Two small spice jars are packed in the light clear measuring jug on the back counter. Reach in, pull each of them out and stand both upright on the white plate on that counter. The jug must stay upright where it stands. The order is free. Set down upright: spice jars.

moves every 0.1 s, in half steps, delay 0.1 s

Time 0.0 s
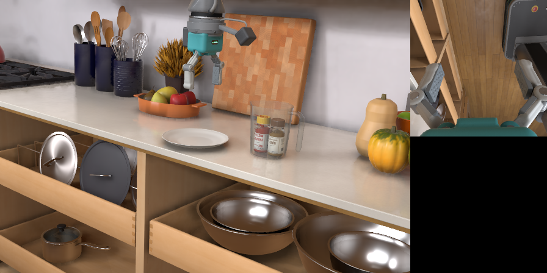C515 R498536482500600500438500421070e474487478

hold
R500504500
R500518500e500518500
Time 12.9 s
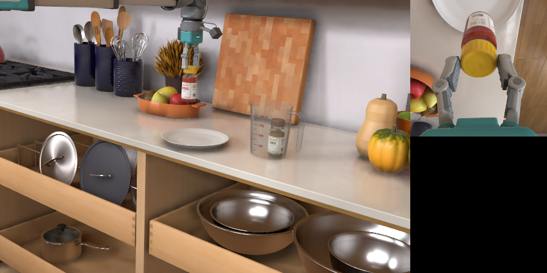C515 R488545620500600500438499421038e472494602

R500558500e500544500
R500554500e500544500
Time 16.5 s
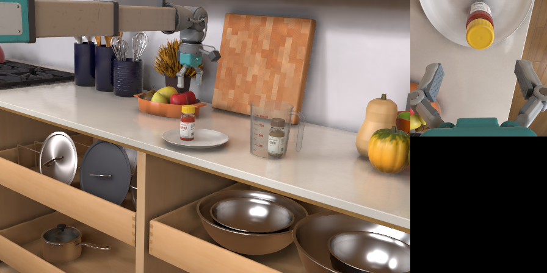C515 R488559620500600500438500421070e472510602

R583500463
R590500460
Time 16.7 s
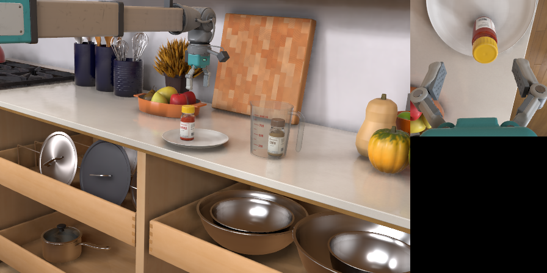C515 R496559616500600500438500421063e477510599

R594500459
R596500457
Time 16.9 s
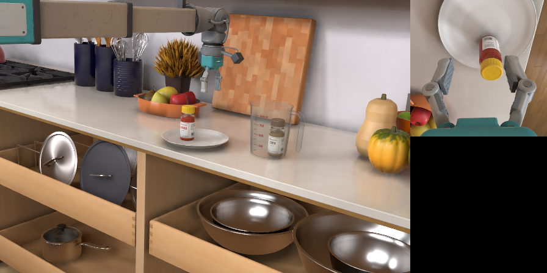C515 R506559612500600500438500421051e486510596

R596500457
R596500457
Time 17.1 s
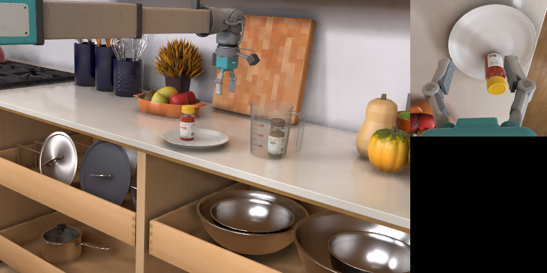C515 R517559607500600500438500421051e496510592

R596500457
R596500457
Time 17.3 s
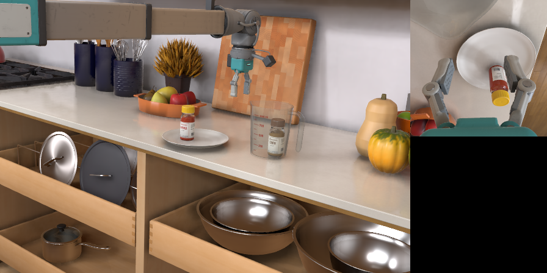C515 R527559602500600500438500421051e505510588

R590500460
R583500463
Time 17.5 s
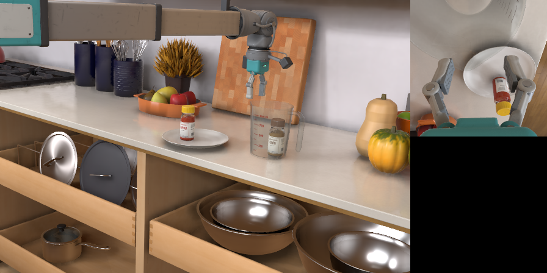C515 R537559598500600500438500421051e515510584

R568500469
R548500478
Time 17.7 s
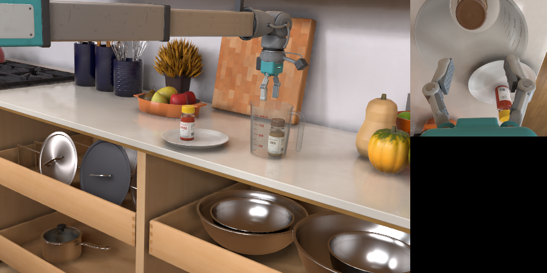C515 R546559594500600500438500421051e524510581

R524500488
hold
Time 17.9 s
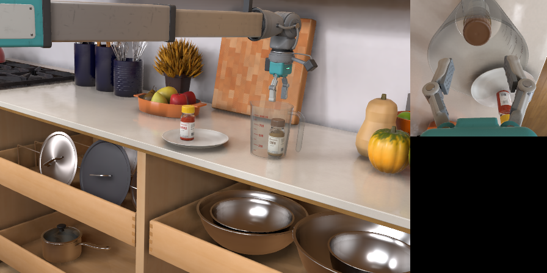C515 R550559592500600500438500421051e529510579

hold
hold
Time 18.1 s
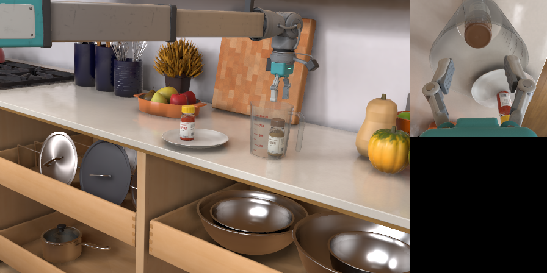C515 R550559592500600500438500421051e530510578

R500510500e500510500
R500524500e502526500
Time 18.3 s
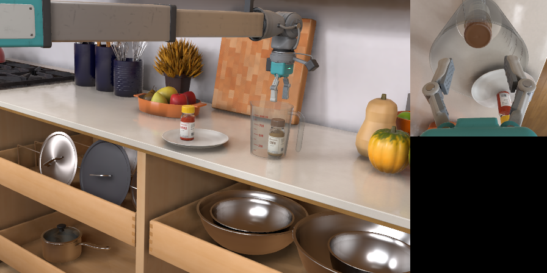C515 R550559592501600500438500421051e530510579

R500542500e502538500
R500552500e502544500
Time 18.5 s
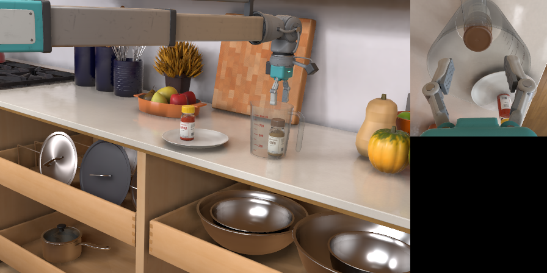C515 R550562592501600500438500421051e530512579

R500560500e502546500
R500556500e502544500
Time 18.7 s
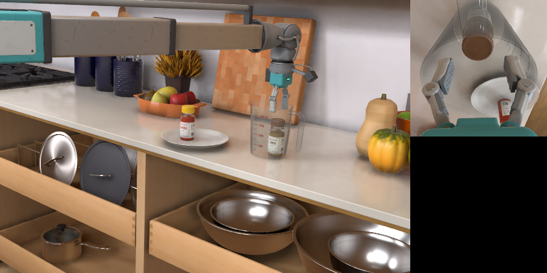C515 R550568592501600500438500421051e530517579

R500556500e502544500
R500548500e500544500
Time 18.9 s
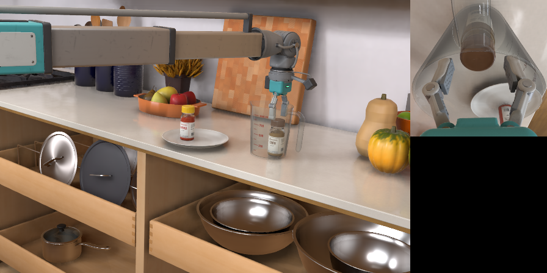C515 R550572592501600500438500421051e530522579

R500532500e500532500
hold
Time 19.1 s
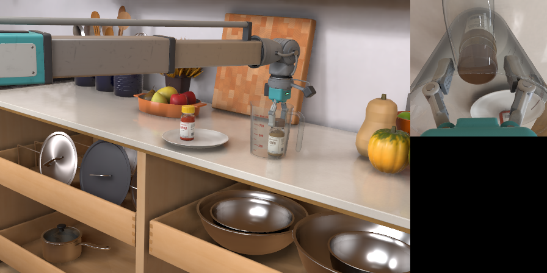C515 R550577592501600500438500421051e530527579

hold
hold
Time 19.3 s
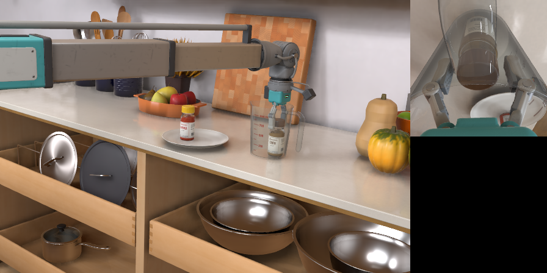C515 R550578592501600500438500421051e530529579

hold
hold
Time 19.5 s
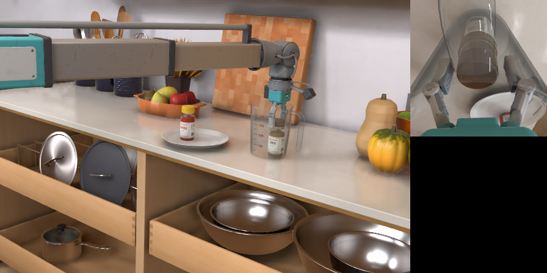C515 R550578592501600500438500421051e530529579

R500500500500500500478
hold
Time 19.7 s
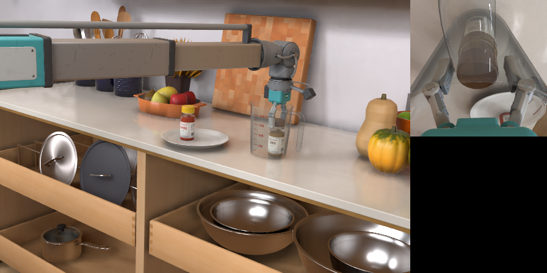C515 R550578592501600500438500421051e530529579

hold
hold
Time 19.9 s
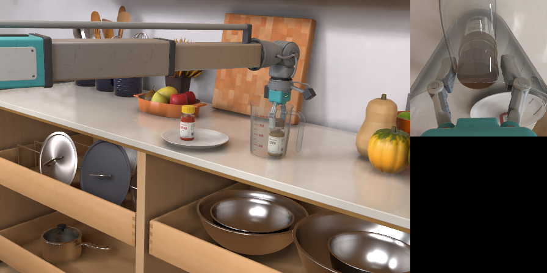C515 R550578592501600500438500421041e530529579

hold
hold
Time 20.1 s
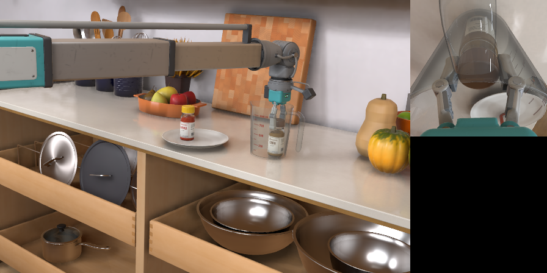C515 R550578592501600500438500421037e530529579

hold
hold
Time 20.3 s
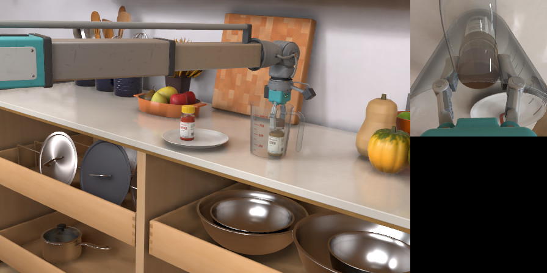C515 R550578592501600500438500421037e530529579

hold
hold
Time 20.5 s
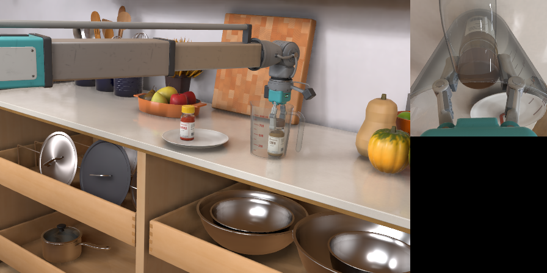C515 R550578592501600500438500421037e530529579

R500498500
R500488500e500488500
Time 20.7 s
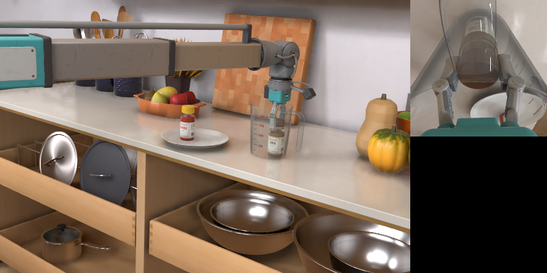C515 R550578592501600500438500421037e530529579

R500474500e500474500
R498460500e500462500
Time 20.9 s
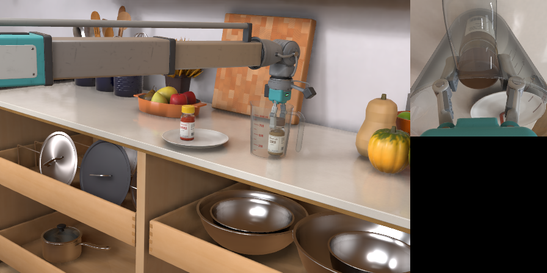C515 R551576592501600500438500421037e530528579

R500448500e500456500
R500440500e500454500
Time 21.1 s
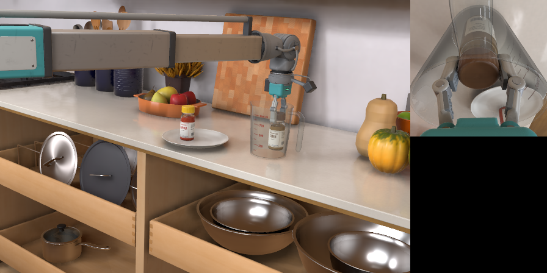C515 R550572592501600500438500421037e530524579

R500440500e500456498
R500440500e500456498
